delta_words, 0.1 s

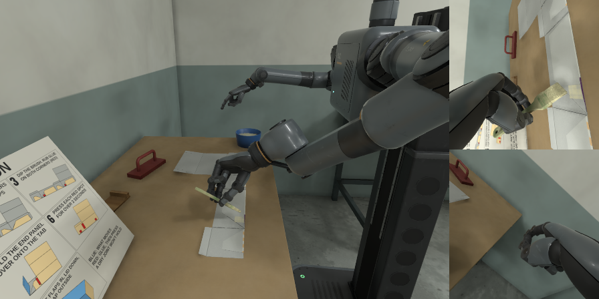R 47 308 1360, -18 98 0, -98 -18 0, 0, tips 35 77 94, 30 110 121, 6 40 65, -13 37 59. L -16 355 573, -49 76 -43, 65 -1 -76, 7, tips 17 -34 123, 24 -57 125, 6 -58 124, -14 -43 56. Base. Camera 440, 0 37 93, 100 1 0

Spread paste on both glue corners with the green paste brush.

R right 0t501500501i500500500m500500500r500500500 L right 5 down 23 away 2 close 7t503481493i499511496m500508496r500500500 B500500500
